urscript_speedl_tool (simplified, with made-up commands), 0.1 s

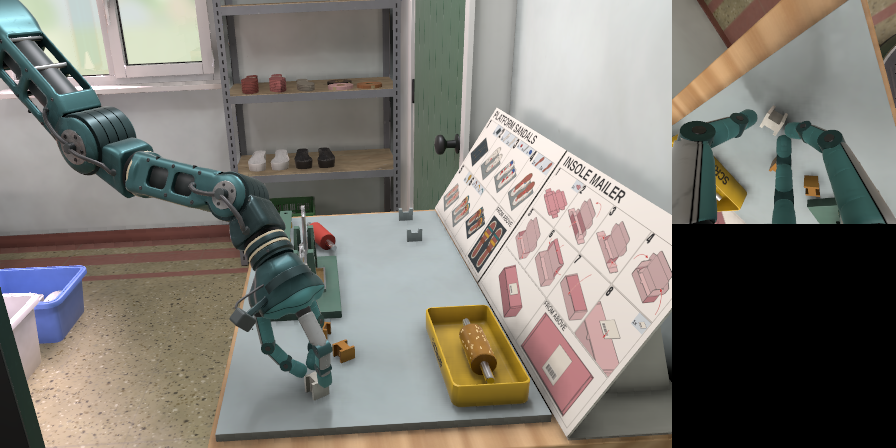R -57 466 667, 20 98 -7, -52 17 84, 27, tips 0 -44 152, 9 5 153, -9 5 153. Base. Camera 1413, -1 37 93, 100 4 0

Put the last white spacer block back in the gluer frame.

speedl(in_tool([0.005, 0.005, 0.033, 0.00, 0.00, 0.00]), a=5)
rq_move(209)
set_thumb([0.000, 0.000, 0.000])
set_index([0.000, 0.000, 0.000])
set_middle([0.000, 0.000, 0.000])
set_base([0.000, 0.000, 0.00])
